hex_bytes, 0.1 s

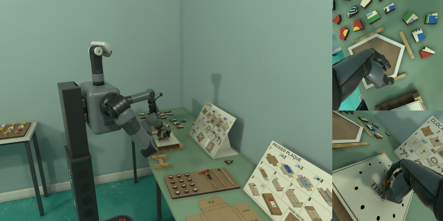R -32 786 1675, -3 100 5, 78 -1 62, 7, tips 17 29 108, 25 61 109, 6 45 65, -13 42 58. L -75 721 1950, 42 70 -58, 28 -70 -65, 29, tips 17 -24 124, 26 -69 125, 6 -70 125, -15 -70 121. Base. Camera 830, -1 32 95, 100 2 0

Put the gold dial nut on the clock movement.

8008008007FA80E91DFFF800800800800800800800800800800800800800800800800800800B33800800800800800800800800800800800800800800800
